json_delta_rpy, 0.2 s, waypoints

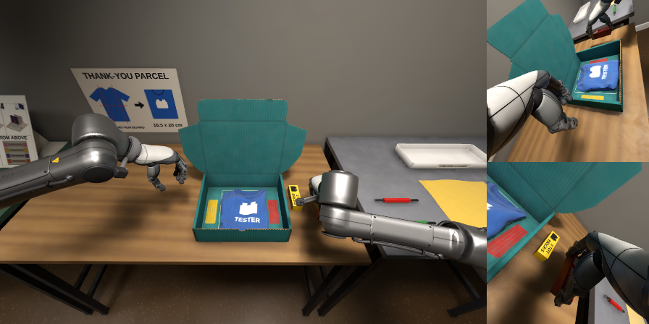R 551 -246 886, 0 -21 -98, 100 -4 1, 92, tips 10 -3 135, 25 100 137, 6 110 135, -12 109 131. L 549 212 992, 0 0 -100, -64 77 0, 37, tips 14 -24 134, 25 -78 135, 7 -78 135, -12 -78 132. Base. Head 0 42. Camera 139 0 1445, 74 0 -67, 0 -100 0

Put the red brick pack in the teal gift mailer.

{"right": {"position": {"x": 4.8, "y": 23.2, "z": 39.3}, "rotation": {"roll": -0.1, "pitch": 0.1, "yaw": 0.0}, "grip": 0.74, "thumb": {"thumb_x": -2.5, "thumb_y": 8.1, "thumb_z": 1.0}, "index": {"index_x": -0.1, "index_y": 1.1, "index_z": -0.2}, "middle": {"middle_x": 0.1, "middle_y": -5.2, "middle_z": 0.4}, "ring": {"ring_x": 1.0, "ring_y": -3.4, "ring_z": 0.8}}, "left": {"position": {"x": 0.0, "y": 0.1, "z": 0.0}, "grip": 0.37, "thumb": {"thumb_x": 0.2, "thumb_y": 0.5, "thumb_z": 0.0}, "index": {"index_x": 0.0, "index_y": -0.6, "index_z": 0.7}, "middle": {"middle_x": -0.1, "middle_y": 0.4, "middle_z": 0.0}, "ring": {"ring_x": 0.0, "ring_y": -0.3, "ring_z": 0.0}}, "base": {"forward": 0.0, "left": -0.7, "turn_left": 0.0}}
